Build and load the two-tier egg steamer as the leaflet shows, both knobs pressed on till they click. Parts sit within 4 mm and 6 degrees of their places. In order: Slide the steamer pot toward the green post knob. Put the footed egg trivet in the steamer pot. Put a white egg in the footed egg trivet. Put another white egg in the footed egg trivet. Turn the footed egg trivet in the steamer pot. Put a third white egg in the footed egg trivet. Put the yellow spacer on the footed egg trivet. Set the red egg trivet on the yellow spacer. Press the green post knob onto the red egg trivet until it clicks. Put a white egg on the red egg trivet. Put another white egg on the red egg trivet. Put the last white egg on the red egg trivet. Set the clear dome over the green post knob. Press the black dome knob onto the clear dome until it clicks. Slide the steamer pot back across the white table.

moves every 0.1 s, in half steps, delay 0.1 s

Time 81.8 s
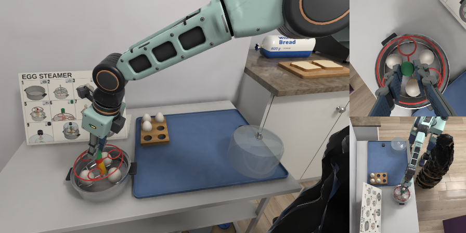C535 R442601349460591512529500596024e549505325

R506544499
R508548498
R508554498
hold
hold
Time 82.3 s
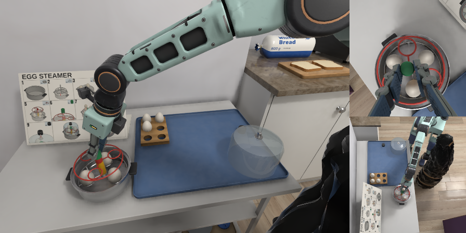C535 R442601349459590513529500596024e549504325

R504532500
R502510499
R502496499
R502486499
R500484500
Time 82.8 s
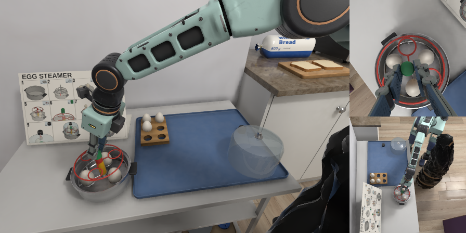C535 R442601349461592511529500596024e549504325

hold
R498494501
hold
hold
hold
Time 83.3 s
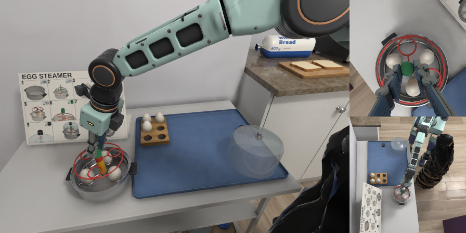C535 R442599349462592512529500596024e549504324

R500502500
R502506499
R502508499
R502506499e502504510
R500504500e502506508
R500500500
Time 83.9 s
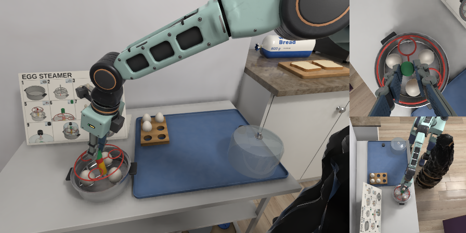C535 R442601349462592512529499596024e549505325

hold
hold
R502502499500500500513
hold
hold
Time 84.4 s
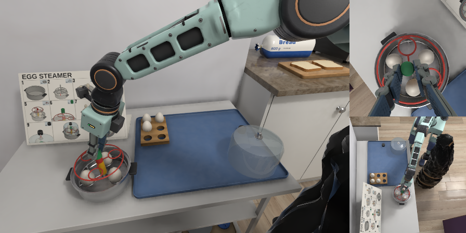C535 R442601349462592512529500596025e549505325

hold
R500488500
R500466500
R507454510500502500510
R520460530500506500500
